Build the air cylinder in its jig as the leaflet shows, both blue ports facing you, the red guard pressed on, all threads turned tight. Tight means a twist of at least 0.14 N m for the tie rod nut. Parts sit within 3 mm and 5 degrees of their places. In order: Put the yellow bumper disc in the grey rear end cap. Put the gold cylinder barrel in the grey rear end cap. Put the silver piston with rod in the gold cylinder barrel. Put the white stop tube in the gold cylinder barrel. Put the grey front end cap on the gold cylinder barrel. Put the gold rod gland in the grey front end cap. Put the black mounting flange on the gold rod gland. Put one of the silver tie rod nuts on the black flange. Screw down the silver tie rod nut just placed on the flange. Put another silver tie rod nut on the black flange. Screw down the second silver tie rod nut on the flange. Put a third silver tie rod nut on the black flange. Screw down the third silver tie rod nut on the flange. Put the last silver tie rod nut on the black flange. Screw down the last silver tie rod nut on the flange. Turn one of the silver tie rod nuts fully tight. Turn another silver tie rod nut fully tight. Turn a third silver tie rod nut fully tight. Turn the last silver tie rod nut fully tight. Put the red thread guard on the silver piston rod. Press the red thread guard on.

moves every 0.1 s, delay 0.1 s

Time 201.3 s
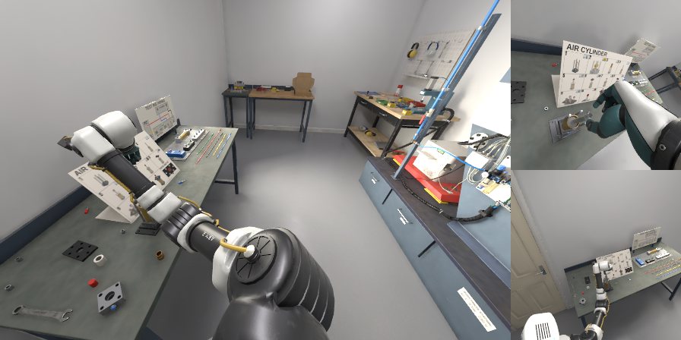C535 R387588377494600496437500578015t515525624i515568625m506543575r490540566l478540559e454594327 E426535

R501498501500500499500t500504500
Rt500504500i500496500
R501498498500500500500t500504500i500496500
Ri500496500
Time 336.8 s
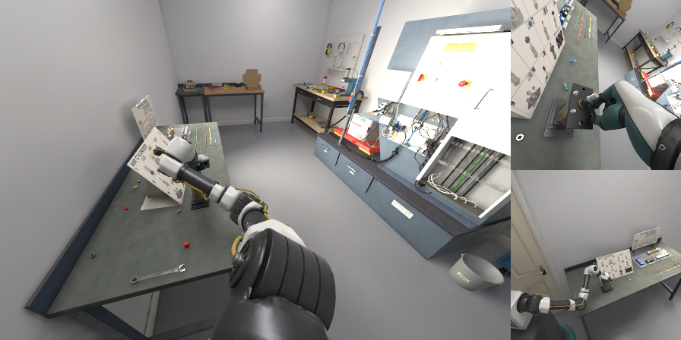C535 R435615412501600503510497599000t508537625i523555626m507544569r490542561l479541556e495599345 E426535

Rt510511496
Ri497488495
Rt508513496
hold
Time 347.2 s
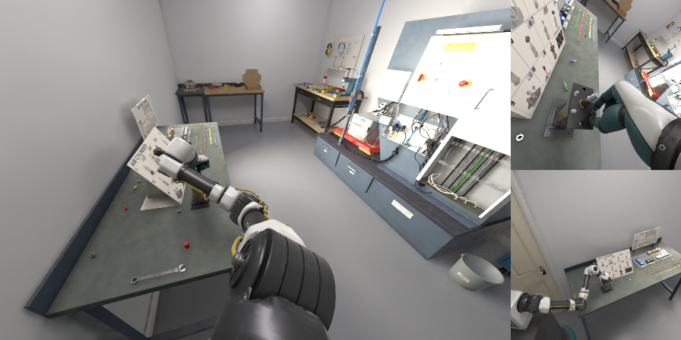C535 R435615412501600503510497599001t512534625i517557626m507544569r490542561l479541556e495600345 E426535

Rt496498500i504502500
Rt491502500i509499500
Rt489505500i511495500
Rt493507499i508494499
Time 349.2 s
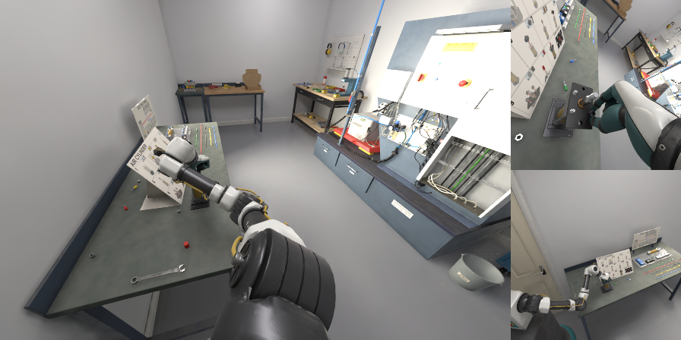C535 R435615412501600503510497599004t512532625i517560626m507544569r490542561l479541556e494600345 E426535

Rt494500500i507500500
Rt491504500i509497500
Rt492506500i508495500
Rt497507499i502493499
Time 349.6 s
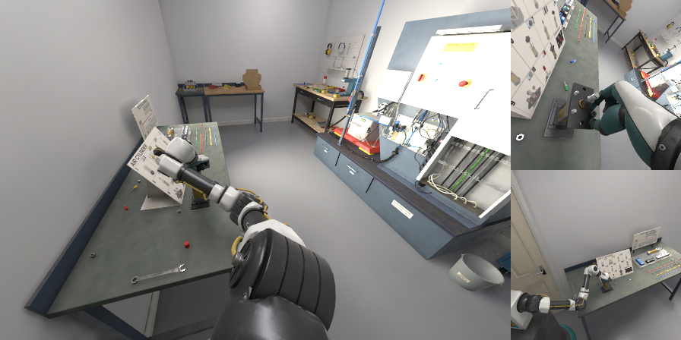C535 R435615412501600503510497599006t507532625i524560626m507544569r490542561l479541556e495600345 E426535

Rt505509499i497491498
Rt510511498i494487496
Rt511508499i495491497
hold
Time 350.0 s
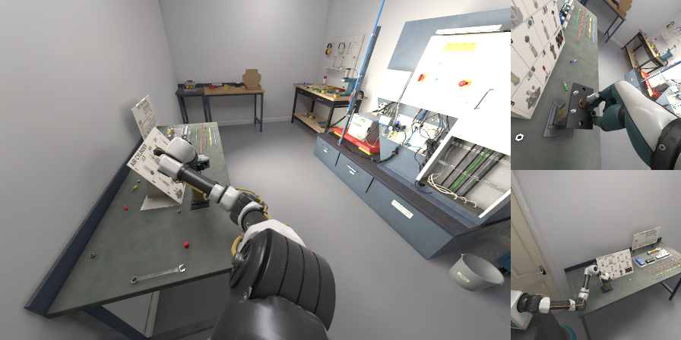C535 R435615412501600503510497599000t505538624i525554626m507544569r490542561l479541556e495600345 E426535

Rt511507499i497492497
hold
Ri497491497
Rt511508498
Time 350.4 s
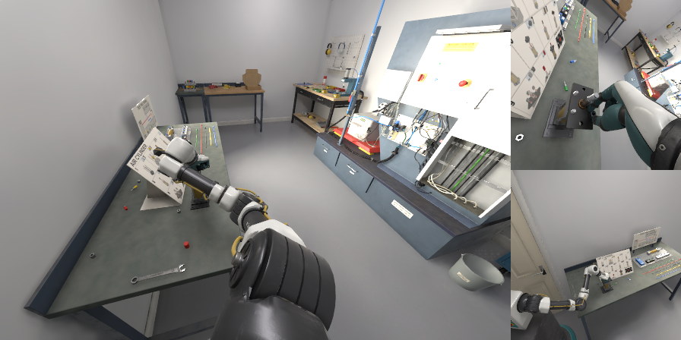C535 R435615412501600503510497599000t506538624i523555626m507544569r490542561l479541556e495600345 E426535

Ri497490496
Rt510508498i498490496
hold
Rt502498500i500500499
Rt500495500i501503499
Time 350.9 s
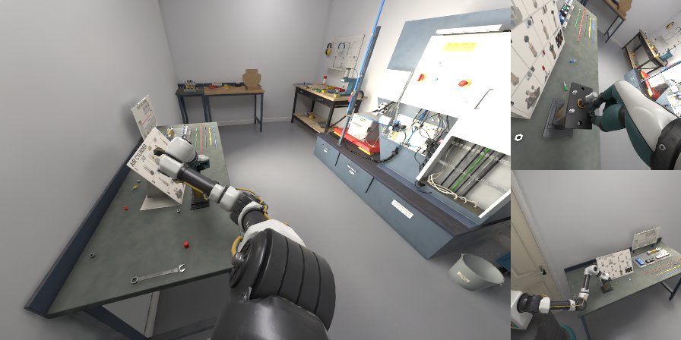C535 R435615412501600503510497599000t508538624i521556626m507544569r490542561l479541556e495600345 E426535

Rt499494500i502504499
Ri503502500
Rt497500500i503500500
Rt496502500i504498500
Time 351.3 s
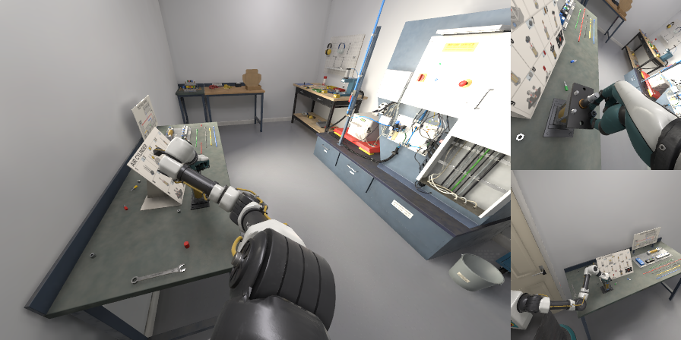C535 R435615412501600503510497599004t507532624i524559626m507544569r490542561l479541556e495600345 E426535

Rt496504500i504497500
Rt499504500i502496500
Rt504507500i498493499
Rt508510499i494489497
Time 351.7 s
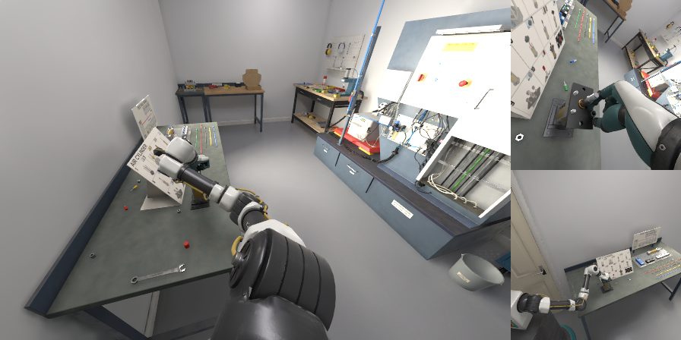C535 R435615412501600503510497599000t504536624i527556626m507544569r490542561l479541556e494600345 E426535

Rt510511498i494488496
Rt511507499i496492497
Ri497492497
hold
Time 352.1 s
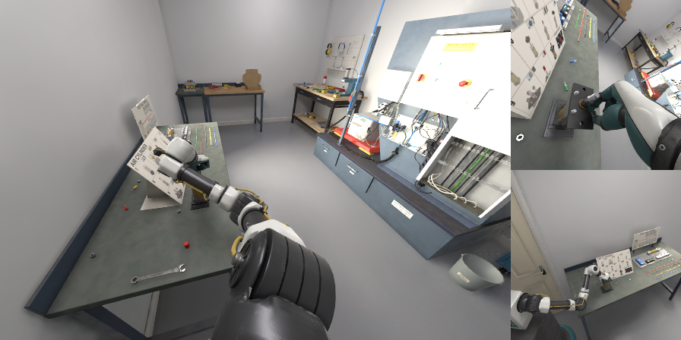C535 R435615412501600503510497599000t506539624i524554626m507544569r490542561l479541556e495600345 E426535

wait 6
Rt507508498
Rt502501500i501498499
Rt498497500i503502500
Rt499495501i502503500
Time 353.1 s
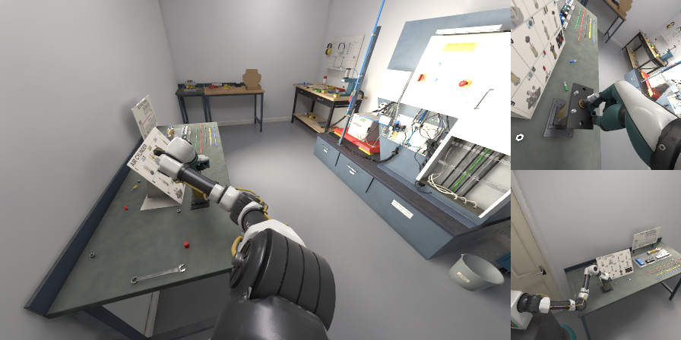C535 R435615412501600503510497599000t505538624i524555626m507544569r490542561l479541556e495600345 E426535

Rt503494500i499505500
Rt507494500i494505500
Rt510496500i492504500
Rt499500500i501500500
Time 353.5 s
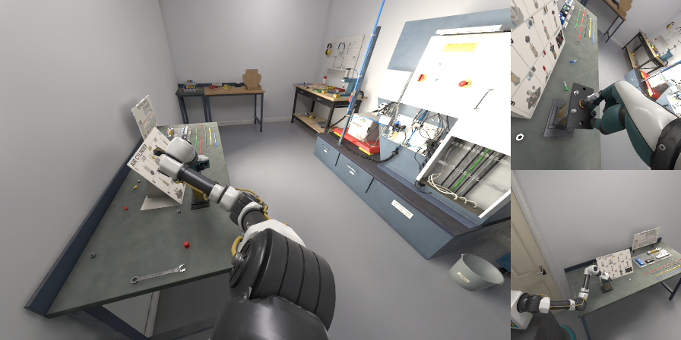C535 R435615412501600503510497599005t509532624i522560626m507544569r490542561l479541556e495600345 E426535

Rt500501500i499501500m500500502r500499501
Rt503500500i496502500m500499505r500498504l500498503
Ri494502499
R501497499t504495500i497505500l500499503
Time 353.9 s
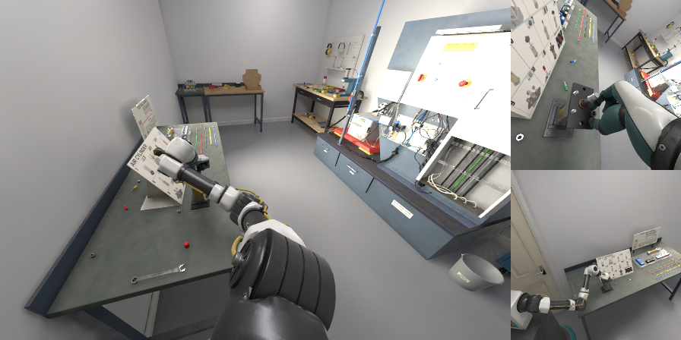C535 R435615412501600503510497599006t512532624i518562626m507544573r490540564l478540557e495600345 E426535

R501492499i498504500
R501485498r500500501
R500472498
R500466495
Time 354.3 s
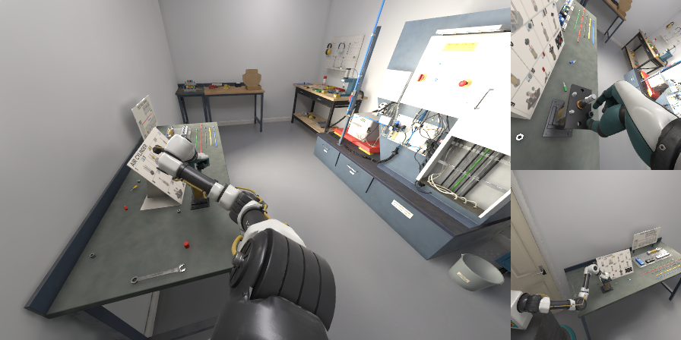C535 R435612412501600502510497599012t515527624i515566626m507543574r490540566l478539559e494599345 E426535

R499478480503500501500
R497497463506500501500
R493516454507500501500
R488526455507500501500
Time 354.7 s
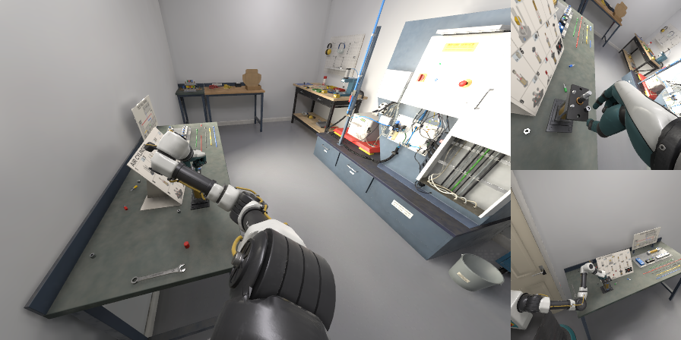C535 R433607401499600509510491599013t515527624i515566626m507543574r490540566l478539559e495602343 E426535

R480533461505501500500
R473536469503503500500
R465537480500505499500
R462537491498505498500
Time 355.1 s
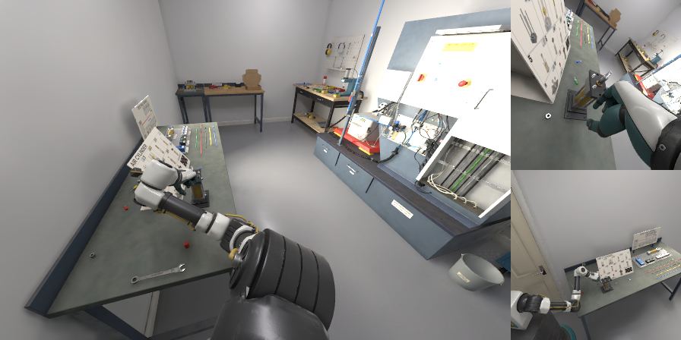C535 R425620389499599514513486598013t515527624i515566626m507543574r490540566l478539559e488614331 E426535

R462538500496505499500
R467540507494505500500
R477540512493505501500
R487535515493504502500
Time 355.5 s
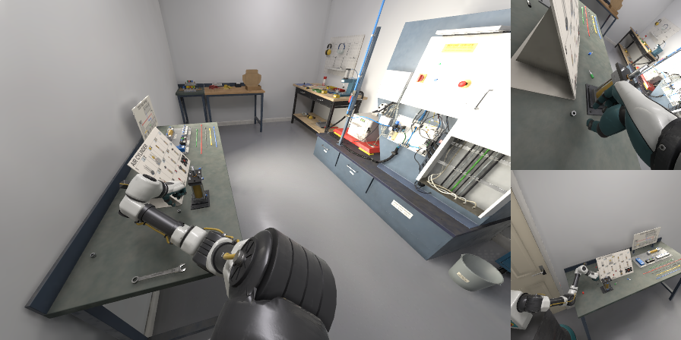C535 R411638391502600506520494598013t515527624i515566626m507543574r490540566l478539559e469614320 E426535

R496526513494503502500
R500515509496502502500
R502505504
hold
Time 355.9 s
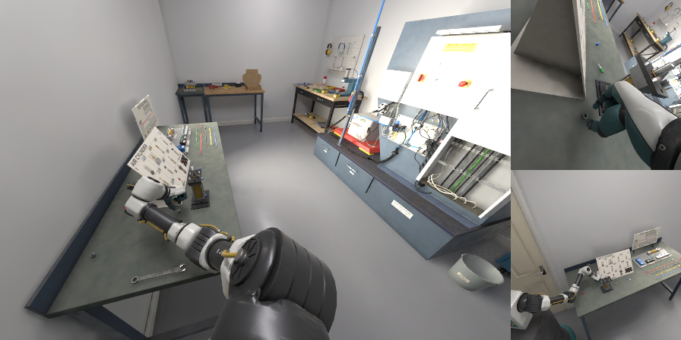C535 R409646394500600500524500597013t515527624i515566626m507543574r490540566l478539559e467611321 E426535

R501498499
hold
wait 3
R501502499
R500507499500499500500
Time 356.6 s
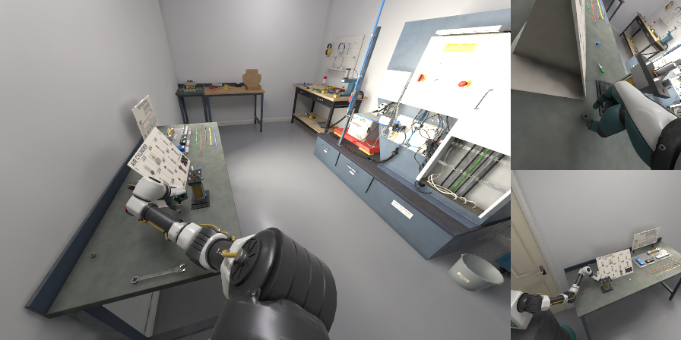C535 R409646395500600500523500597013t515527624i515566626m507543574r490540566l478539559e467611321 E426535

R500515499
R500518499
R501516499
R501511499
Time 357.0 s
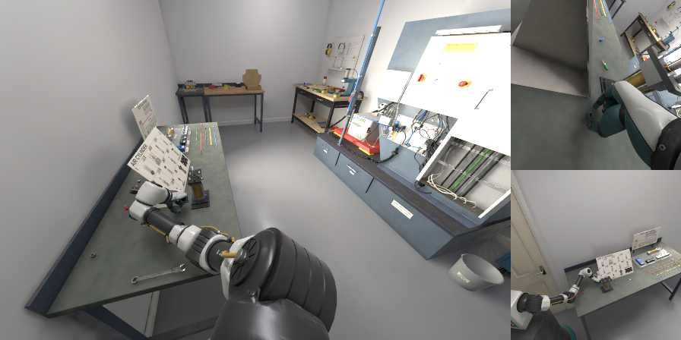C535 R409653395500600500523500597013t515527624i515566626m507543574r490540566l478539559e467612321 E426535

R501505499
hold
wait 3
Rt501506500i501493500
hold
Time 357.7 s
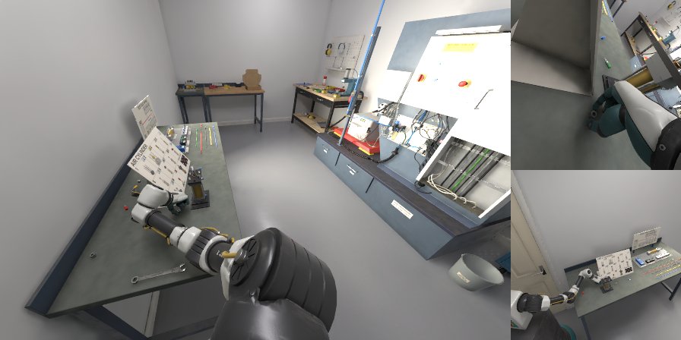C535 R409655395500600500523500597013t515527624i515566626m507543574r490540566l478539559e467612320 E426535

Rt500506500i501493500
Rt500505500i501493500
Rt500504500i501493500
Rt500502499i500496498
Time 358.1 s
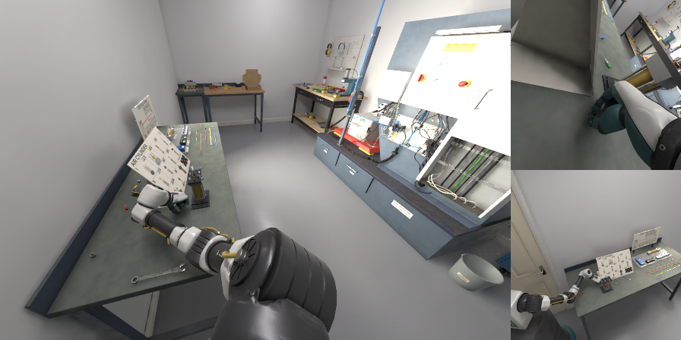C535 R409655395500600500523500597003t515533625i516559626m507543574r490540566l478539559e467612320 E426535

Rt501506498i501493497m500500498r500500499l501500499
Rt501511496i502490495m500500497r500500497l501500497
Rt501513496i502489496m500500497
Ri502489496m500500497r500500497
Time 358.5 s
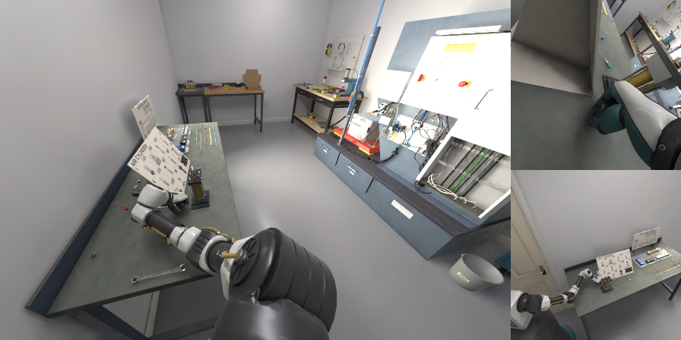C535 R409655395500600500523500597001t515534624i516557625m507543572r490540564l479539558e467612320 E426535

Rm500500497r500500497l501500498
Rm500500497l501501498
Rm500500497r500500497l500500498
Rm500500497r500500497l500500498
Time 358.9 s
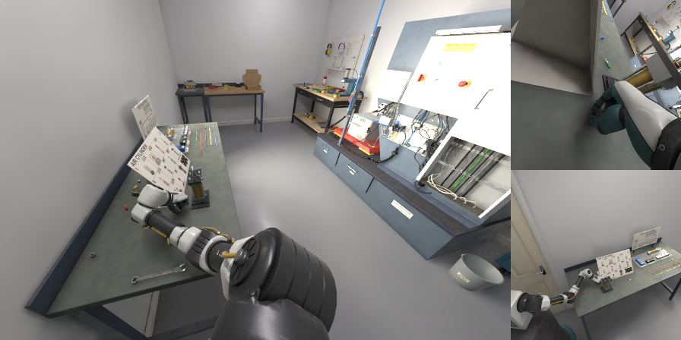C535 R409655395500600500523500597001t515534624i517557625m507544568r490540561l479540555e467612320 E426535

R501495499
R501489499m500500497r500501497l500501498
R499477499500498500500
R494462499500496500500
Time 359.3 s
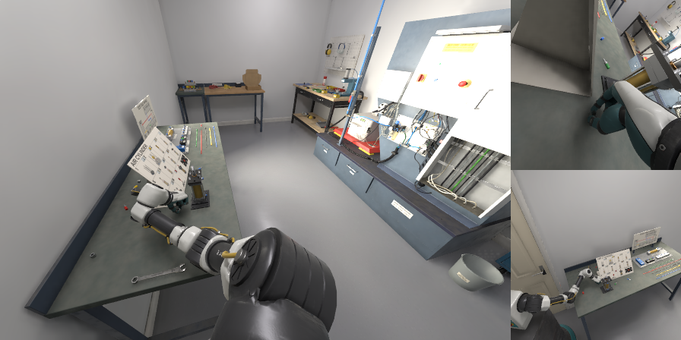C535 R409652395500600500522500598001t515534624i517557625m507544565r490540557l479540552e467612321 E426535

R489451501499494499500t502512496m500501498r500501499l500501499
R484445503498491499500
R485443507498487499500
R490442512499485499500t502511497r499502499
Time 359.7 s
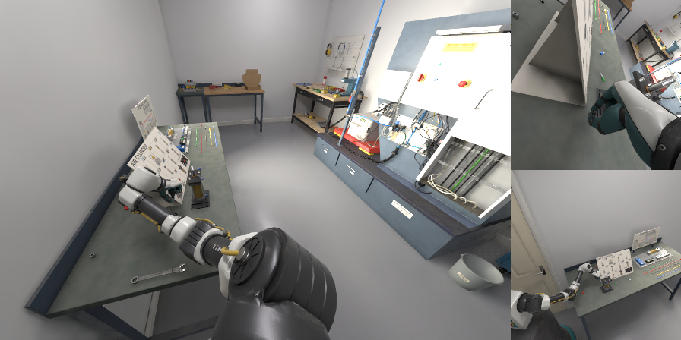C535 R403632397501600498510502599002t515534624i517557626m507545563r490541557l478541551e462605324 E426535

R500443519501484500500
R511447525503484501500
R522452529504485502500
R529458531504486503500
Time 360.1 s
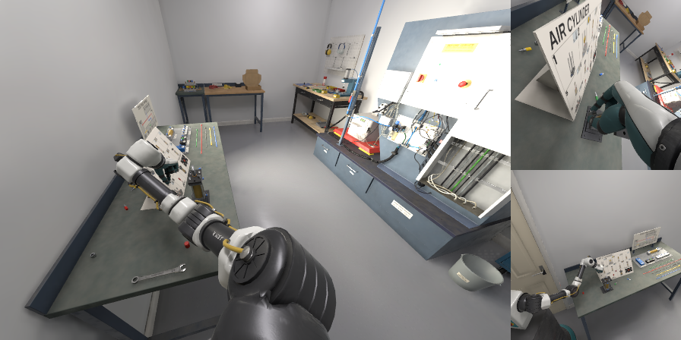C535 R405614405501600500491500600002t516534624i517557625m507545563r490543556l478542551e462599331 E426535

R534464533504486504500
R538468534505487505500
R542476533504486505500
R545485531502484503500
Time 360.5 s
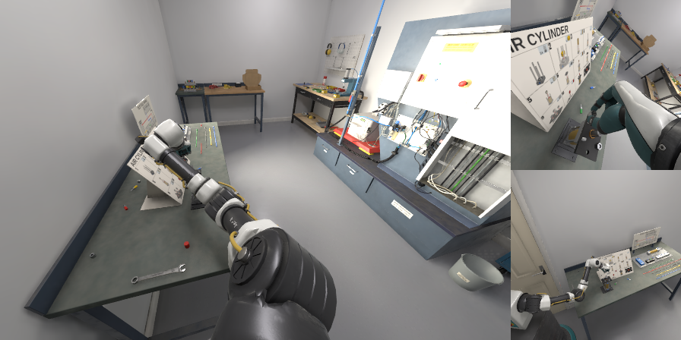C535 R420600420495600506470492595002t516534624i517557625m507545563r490543556l478542551e484592347 E426535

R540501519499485500500
R527520503497488496500
R513530491495492494500
R504526488496496494500
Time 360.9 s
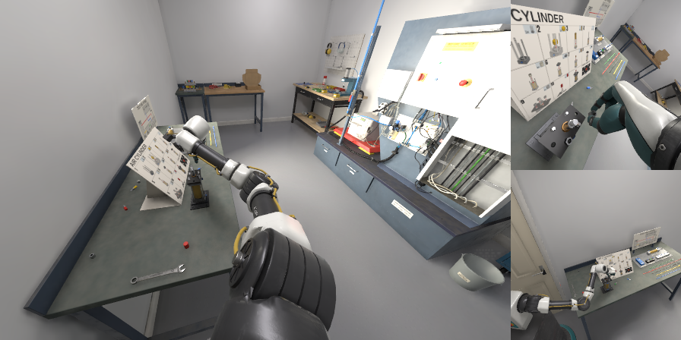C535 R431604424497600503455496589002t516534624i517557625m507545563r490543556l478542551e502585353 E426535

R500514492498499496500
hold
R500500498
hold
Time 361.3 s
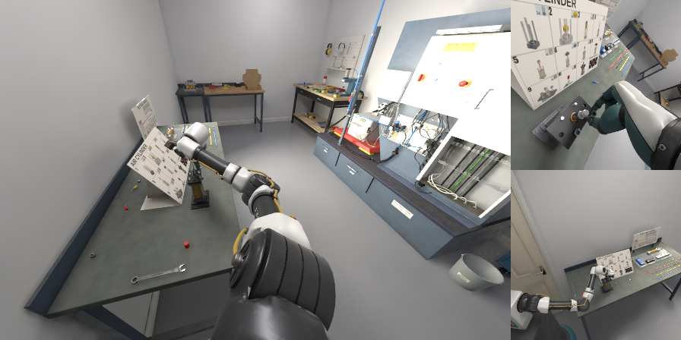C535 R432610422501600500453500588002t516534624i517557625m507545563r490543556l478542551e504587352 E426535

hold
hold
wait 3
R501500499
R501502499500500501500
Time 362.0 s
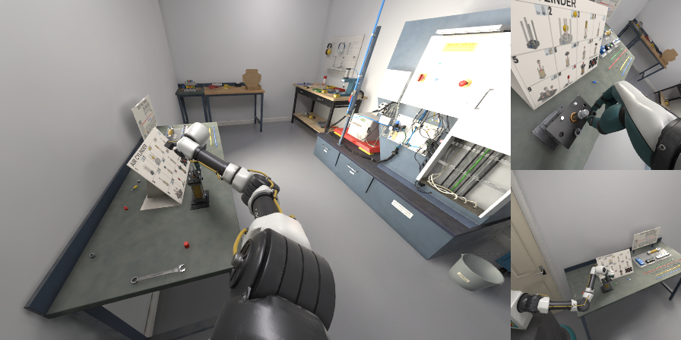C535 R432610422501600500453500588002t516534624i517557625m507545563r490543556l478542551e504587352 E426535

R501505498
R501505498500500502500
R501505498
R501504499
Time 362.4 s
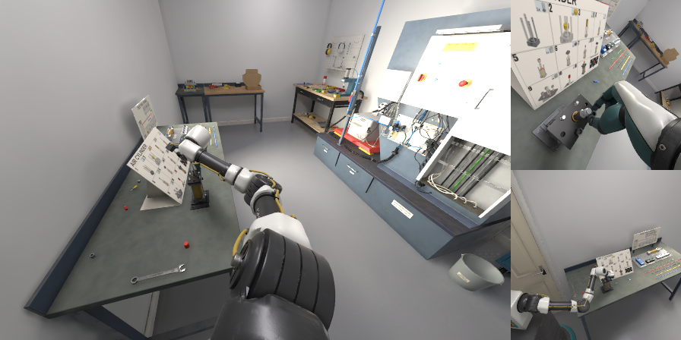C535 R432612422499600500453500588002t516534624i517557625m507545563r490543556l478542551e505587352 E426535

R501504499t503512496
R500503499
hold
R500499498
